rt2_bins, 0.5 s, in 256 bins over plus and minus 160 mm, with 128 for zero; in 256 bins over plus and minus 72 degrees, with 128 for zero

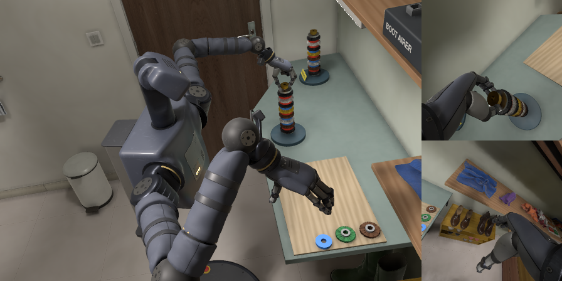R 459 -279 581, 0 0 -100, 100 0 0, 96, tips 15 -12 123, 21 106 124, 4 106 125, -13 107 122, -28 104 102. L 340 646 296, 0 0 -100, -100 -9 0, 29, tips 16 -25 124, 24 -69 125, 5 -69 125, -10 -41 57, -22 -41 52. Camera 511 -873 1256, -28 73 -62, 96 21 -18

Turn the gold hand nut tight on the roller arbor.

0 128 128 128 128 128 128 0 128 128 128 128 128 128 128 128 128 128 128 128 128 128 128 129 128 128 127 128 36 217 128 128 128 128 128 128 128 128 128 128 127 128 128 127 128
